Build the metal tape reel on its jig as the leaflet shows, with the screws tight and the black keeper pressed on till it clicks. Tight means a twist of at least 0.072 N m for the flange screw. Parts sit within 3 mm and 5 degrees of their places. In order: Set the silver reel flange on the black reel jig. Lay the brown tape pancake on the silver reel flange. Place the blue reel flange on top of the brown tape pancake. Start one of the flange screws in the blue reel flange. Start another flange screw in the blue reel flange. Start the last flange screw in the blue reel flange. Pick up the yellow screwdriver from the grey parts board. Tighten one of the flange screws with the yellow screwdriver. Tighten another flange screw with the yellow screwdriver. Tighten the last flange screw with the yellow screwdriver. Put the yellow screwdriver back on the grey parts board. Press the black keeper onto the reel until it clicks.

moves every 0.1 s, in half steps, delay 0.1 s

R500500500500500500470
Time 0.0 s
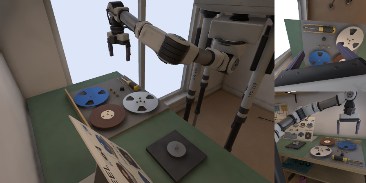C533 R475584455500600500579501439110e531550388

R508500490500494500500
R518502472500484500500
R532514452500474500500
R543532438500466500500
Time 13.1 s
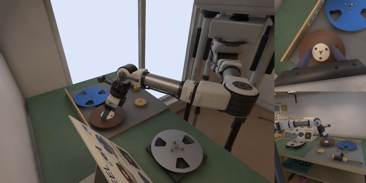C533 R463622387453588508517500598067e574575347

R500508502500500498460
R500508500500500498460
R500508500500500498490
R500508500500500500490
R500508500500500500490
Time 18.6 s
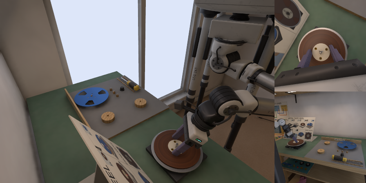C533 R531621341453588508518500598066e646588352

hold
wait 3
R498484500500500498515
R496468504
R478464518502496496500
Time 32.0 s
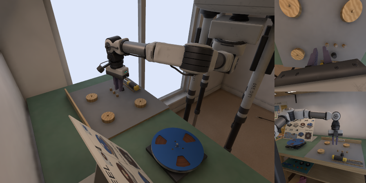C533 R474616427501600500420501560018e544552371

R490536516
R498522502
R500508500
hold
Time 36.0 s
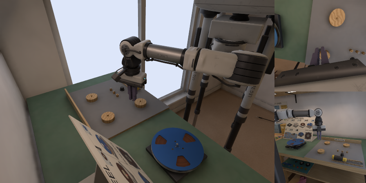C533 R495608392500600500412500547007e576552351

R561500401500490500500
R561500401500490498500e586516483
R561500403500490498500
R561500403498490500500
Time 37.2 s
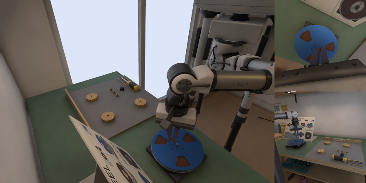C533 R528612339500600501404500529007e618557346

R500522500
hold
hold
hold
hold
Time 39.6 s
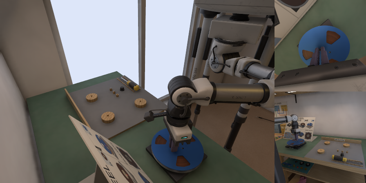C533 R529620338501600500490500599007e619566344

hold
hold
R498504500500502502511
hold
R498504500500500500500
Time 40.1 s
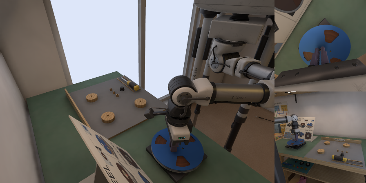C533 R529620338500600500496500600012e619566344

hold
hold
hold
R498482504
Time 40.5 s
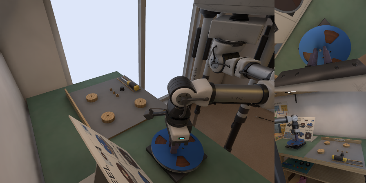C533 R529620338500600500495500600018e619566344

R494466510
R480464534
R463472560500498500500
R449478581
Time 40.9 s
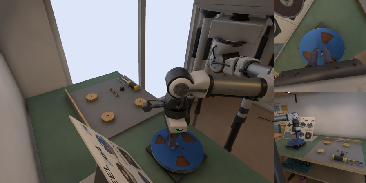C533 R526615342500600500495500600018e617564345

R441480591500498500500
R439486597500498500500
R437492597e422492501
R437498597502498500500
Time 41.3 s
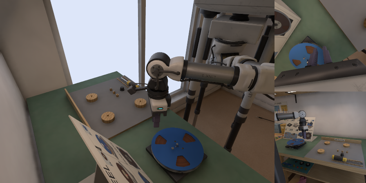C533 R514611361500600499493501600018e605559345

R437500599502496500500
R439500599
R439500599
R437500597500498502500
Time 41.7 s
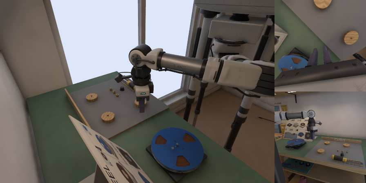C533 R502611382501600500492500600018e587557347

R437500597
R437500597500498500500
R437500599500498500500
R437502597500496500500
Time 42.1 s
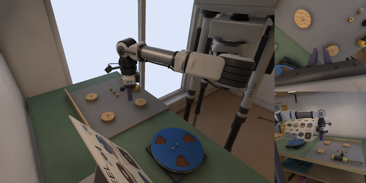C533 R489611402501600500490500600018e568555353

R439502597
R441506593500498502500
R445512587500498502500
R449520579
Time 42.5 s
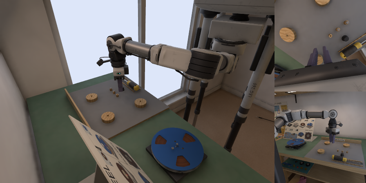C533 R476612422500600500488500599018e549554365

R453528576
R457530566500498502500
R465532552
R480532530
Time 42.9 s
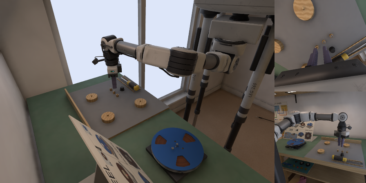C533 R467617437500600500487500599018e537557377

R492532512
R498522502
hold
hold
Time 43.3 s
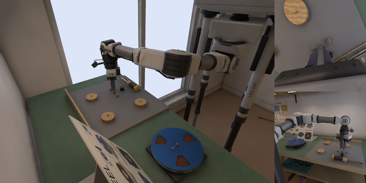C533 R465623439500600500487500599018e533560380

hold
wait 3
R502508500
R502516500
R502520500
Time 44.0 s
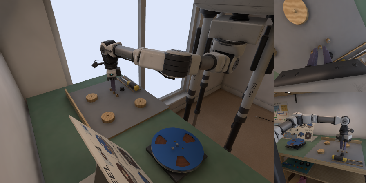C533 R466624439500600500487500599018e533560380

R500516500
hold
hold
hold
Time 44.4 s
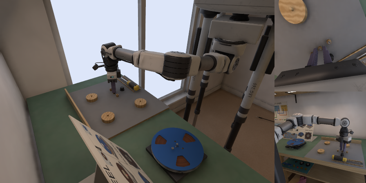C533 R466626439500600500487500599018e533562379

R500500500500500500482
hold
hold
hold
hold
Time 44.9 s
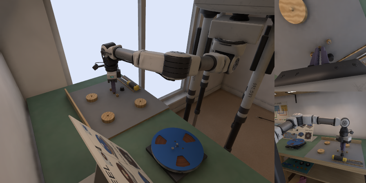C533 R466626439500600500487500599007e533562379

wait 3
R500486498
R502472496
R512462482e514488486
R524460466
R539452446502498498500
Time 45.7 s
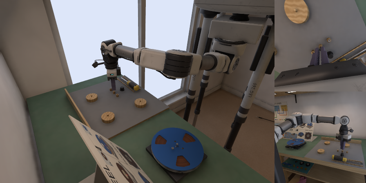C533 R467622438500600500487500599007e534560378

R551446431
R559450419500498500500
R565460413500498500500
R569478409500496498500
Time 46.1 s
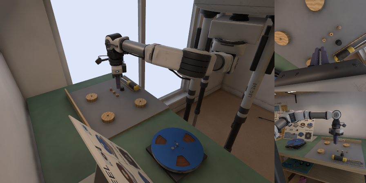C533 R478611422499600500486500599007e551554364

R569490405
R569498405
R569500405500498498500
R569500405
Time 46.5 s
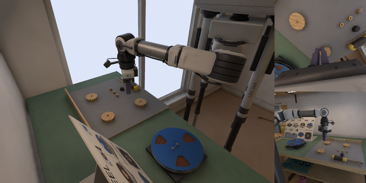C533 R492608403500600500484500599007e571553353

R569500405500496500500
R569500405e602514469
R569500405e596516477
R569502405498498498500e596516483
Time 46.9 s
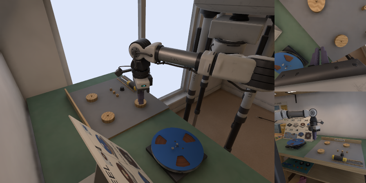C533 R506608383499600501482499598007e592556346

R569500405
R569500405500496500500
R569500407
R565504411
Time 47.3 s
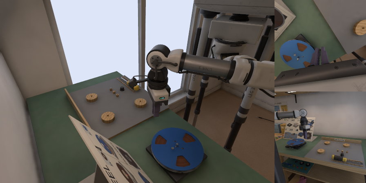C533 R518608366500600500481500598007e606558345

R561506417500498498500
R557510423
R553512427
R545518440498498500500
